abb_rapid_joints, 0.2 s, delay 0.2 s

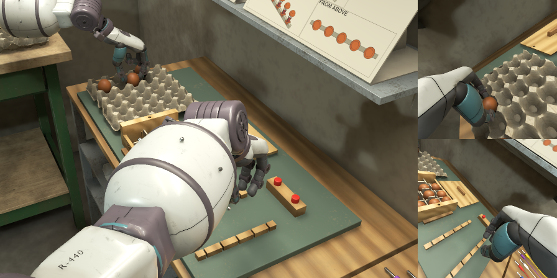R joints 124 75 -99 111 75 -51 24, 718 -383 174, 0 0 -100, 96 29 0, 19, tips 21 38 153, 30 78 155, 6 77 155. L joints 90 56 -64 97 55 -62 35, 828 326 83, 0 0 -100, -99 10 0, 19, tips 22 -30 153, 23 -86 155, 9 -54 82. Torso joints 418. Base. Camera 258 -919 801, 47 66 -58, 83 -56 2
T_ROB_R: MoveAbsJ [124.4,74.9,-99.4,110.8,75.3,-51.2,24.3], vmax, fine, tool0;
T_ROB_R: g_MoveTo 19.1;
T_ROB_R: Set_thumb [21.3,38.2,153.4];
T_ROB_R: Set_index [29.8,78.0,155.0];
T_ROB_R: Set_middle [5.9,77.5,154.6];
T_ROB_L: MoveAbsJ [89.7,56.4,-63.8,96.6,54.5,-61.8,35.1], vmax, fine, tool0;
T_ROB_L: g_MoveTo 19.3;
T_ROB_L: Set_thumb [21.5,-30.5,152.8];
T_ROB_L: Set_index [22.8,-85.9,154.6];
T_ROB_L: Set_middle [8.7,-54.5,82.0];
Set_torso [418.4];
Set_base [0.0,0.0,0.0];

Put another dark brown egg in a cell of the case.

T_ROB_R: MoveAbsJ [124.5,75.0,-99.3,110.8,75.4,-51.2,24.1], vmax, fine, tool0;
T_ROB_R: g_MoveTo 19.5;
T_ROB_R: Set_index [29.8,77.9,155.0];
T_ROB_L: MoveAbsJ [94.6,55.5,-63.7,99.3,56.4,-67.6,36.9], vmax, fine, tool0;
T_ROB_L: g_MoveTo 4.8;
T_ROB_L: Set_thumb [22.5,-39.4,150.8];
T_ROB_L: Set_index [24.1,-76.4,152.8];
T_ROB_L: Set_middle [8.7,-55.5,78.6];
Set_torso [417.4];
Set_base [0.1,-0.1,0.0];
